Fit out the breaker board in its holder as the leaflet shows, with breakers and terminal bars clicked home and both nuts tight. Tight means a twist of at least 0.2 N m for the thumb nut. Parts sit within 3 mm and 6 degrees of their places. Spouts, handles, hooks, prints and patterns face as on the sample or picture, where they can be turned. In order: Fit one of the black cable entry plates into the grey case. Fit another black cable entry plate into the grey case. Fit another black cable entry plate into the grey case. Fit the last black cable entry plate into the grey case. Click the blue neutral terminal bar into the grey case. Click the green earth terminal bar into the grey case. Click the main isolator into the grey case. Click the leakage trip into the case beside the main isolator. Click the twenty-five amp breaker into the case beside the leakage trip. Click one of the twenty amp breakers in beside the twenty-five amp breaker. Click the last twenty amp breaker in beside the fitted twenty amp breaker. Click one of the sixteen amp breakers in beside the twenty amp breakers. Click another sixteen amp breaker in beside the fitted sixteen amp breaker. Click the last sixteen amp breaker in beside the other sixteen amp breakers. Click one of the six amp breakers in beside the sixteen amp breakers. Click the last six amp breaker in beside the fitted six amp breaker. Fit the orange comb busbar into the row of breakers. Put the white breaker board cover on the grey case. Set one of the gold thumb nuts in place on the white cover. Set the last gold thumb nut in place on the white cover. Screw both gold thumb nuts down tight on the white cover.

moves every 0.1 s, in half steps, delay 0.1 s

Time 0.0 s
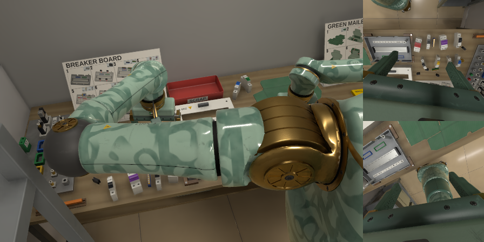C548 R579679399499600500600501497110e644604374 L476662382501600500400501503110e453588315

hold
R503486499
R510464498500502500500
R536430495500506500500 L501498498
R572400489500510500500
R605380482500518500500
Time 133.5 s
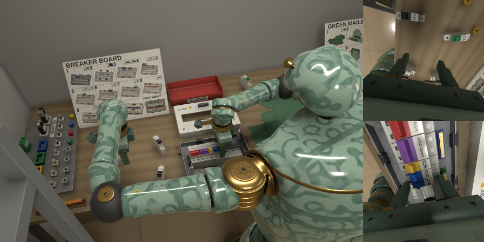C548 R527725412500600499481501598064e590678449 L442705394501600500481500598064e452652322

hold
R506478501500498500500 L514498513500496500500
R515452505 L528498534500492500500
R542422523500496500500 L551498560500484500500
R572410540500494500500 L567500582500476500500
R597424552500490500500 L577500593500470500500
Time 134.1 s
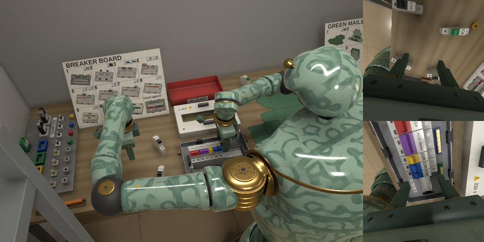C548 R533713415500600499479501598064e596670456 L449705403501600500472500596064e451652333

R610456558500486500500 L577504593502468501500
R619480563501482498500 L571528586502472501500
R619494563499480497500e630496539 L559552571500478500500
R617500562499476497500 L537560543500488500500e512520548
R617500562501474498500 L516550517
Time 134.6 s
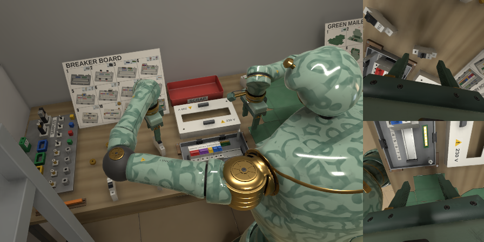C548 R559705430499600499467500594064e620666467 L466711424500600500451501587064e454654352

R619498563501476498500 L504526502
R619500563501480498500 L501508498
R617500562501484498500
R610500558499488497500
R585500544499492497500 L499498497500498500500
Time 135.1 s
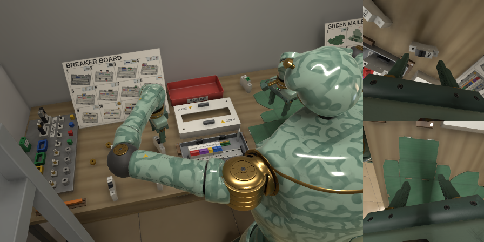C548 R589705446499600500449500586064e659662465 L468718426500600500450500586064e455656355

R558500531
R531500515501498498500 L498500499
R511500505
hold
R500500500500500500500
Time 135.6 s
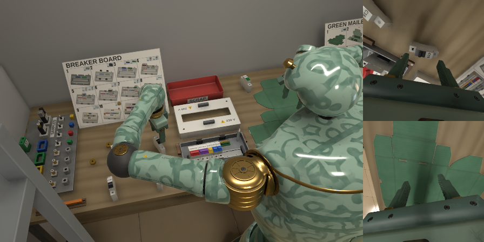C548 R602705453500600499445501584064e674659459 L468718426500600500449500586064e455656355

hold
hold
L501508498
L501520498
L501532498
